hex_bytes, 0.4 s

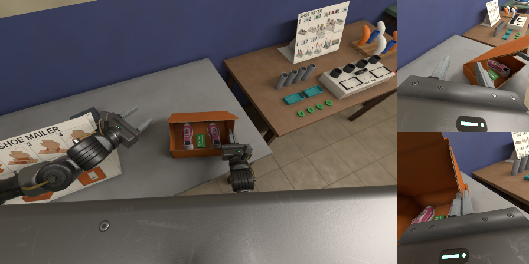R 142 625 347, -5 12 99, 100 0 5, 2. L -200 494 343, 46 32 83, 80 26 -55, 58. Base. Camera 764, 0 87 49, 100 0 0

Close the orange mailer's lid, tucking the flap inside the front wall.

800800800800800800FFFAA36CF89F50C7559FD392800800800
